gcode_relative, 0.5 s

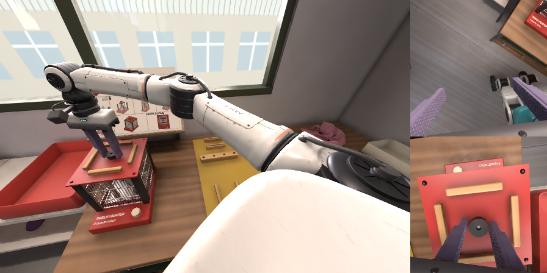R 607 -132 247, -1 0 -100, 83 56 -1, 43. L 379 330 473, 0 0 -100, 0 -100 0, 128. Base. Head -51 37. Camera 125 -67 590, 50 -62 -60, -78 -63 0

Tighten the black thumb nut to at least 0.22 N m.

T1 G91 G1 X0.1 Y0.5 Z0.1 A0.4 B0.1 C58.5 S42.7
